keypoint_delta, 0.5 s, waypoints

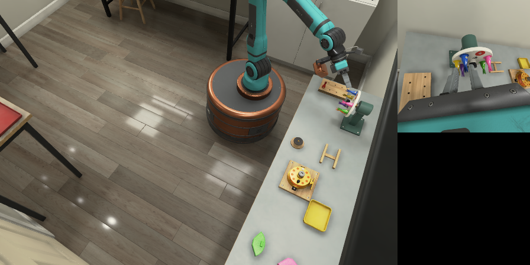R 670 963 845, 43 67 -61, -38 -47 -79, 24. Base. Camera 1952, -3 85 52, 100 3 0

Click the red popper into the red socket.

R493511591428521484503503504 B500500500
